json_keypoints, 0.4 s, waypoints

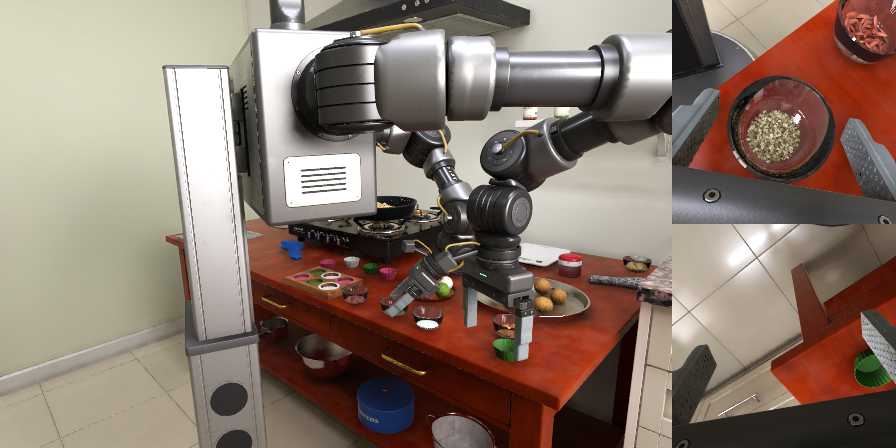R 301 -250 116, 0 0 -100, 0 100 0, 110. L 303 111 32, -61 36 -71, 51 86 0, 92. Base. Camera -141 -767 451, 32 92 -21, 94 -33 -4
{"right": {"points": [300.4, -250.0, 236.3, 300.8, -314.7, 116.0, 300.8, -184.7, 116.5]}, "left": {"points": [375.8, 67.5, 116.9, 331.8, 159.3, 32.2, 274.3, 63.2, 32.0]}, "base": [0.0, 0.0, 0.000]}

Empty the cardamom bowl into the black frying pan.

{"right": {"points": [300.4, -250.1, 236.2, 300.8, -314.8, 116.0, 300.8, -184.8, 116.4]}, "left": {"points": [375.0, 67.4, 116.9, 324.0, 147.5, 32.1, 280.5, 74.7, 32.0]}}
